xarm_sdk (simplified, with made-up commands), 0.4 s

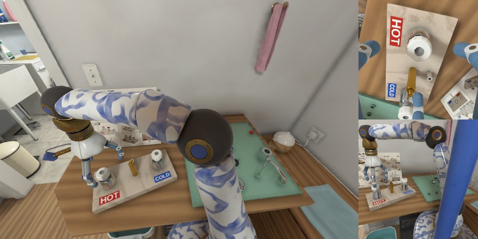R 328 367 155, 0 0 -100, 100 -6 0, 109, tips 0 -65 147, 53 31 147, -53 30 147. Base. Camera 25 140 570, 77 -11 -62, -14 -99 0
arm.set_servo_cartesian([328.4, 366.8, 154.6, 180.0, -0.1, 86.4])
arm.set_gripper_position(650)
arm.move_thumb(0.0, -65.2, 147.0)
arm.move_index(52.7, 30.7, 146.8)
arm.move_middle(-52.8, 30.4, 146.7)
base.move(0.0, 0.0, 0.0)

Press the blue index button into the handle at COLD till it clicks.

arm.set_servo_cartesian([342.3, 296.8, 169.9, 180.0, 0.2, 84.5])
arm.set_gripper_position(474)
arm.move_thumb(0.0, -53.8, 146.0)
arm.move_index(37.1, 21.3, 144.7)
arm.move_middle(-37.1, 21.0, 144.7)
base.move(-0.1, 0.1, 0.0)
